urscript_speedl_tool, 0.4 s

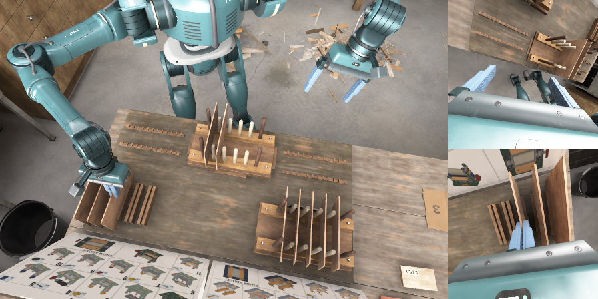R -312 766 243, -4 97 -24, -98 0 18, 2. L 274 599 465, -28 94 -19, -96 -27 8, 110. Base. Camera 874, 0 90 44, 100 0 0

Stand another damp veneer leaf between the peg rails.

speedl(in_tool([0.027, -0.005, -0.118, 0.00, 0.00, 0.00]), a=5) # right
rq_move(255) # right
speedl(in_tool([0.000, 0.000, 0.000, 0.00, 0.00, 0.00]), a=5) # left
rq_move(1) # left
set_base([0.000, 0.000, 0.000])
